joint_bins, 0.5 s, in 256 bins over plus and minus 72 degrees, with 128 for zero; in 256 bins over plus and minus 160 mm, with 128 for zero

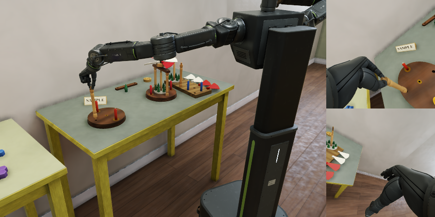R joints 163 75 -135 144 86 -81 71, 371 -251 1261, 0 0 -100, 99 -10 0, 81, tips 13 -10 103, 18 89 104, 3 90 105, -11 90 102, -24 88 86. L joints 115 103 -122 57 102 -45 -21, 309 777 1057, 0 0 -100, -87 -50 0, 0, tips 13 -31 105, 13 -49 105, 6 -37 57, -8 -35 51, -18 -34 46. Torso joints 855. Base. Camera -931 929 1521, 83 -35 -44, -39 -92 0

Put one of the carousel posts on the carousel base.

128 128 128 128 128 128 128 255 128 128 128 128 128 128 128 128 128 128 128 128 128 128 128 129 127 121 126 133 132 125 0 128 128 128 128 128 128 128 128 128 128 128 128 128 128 128 128 128 128 128
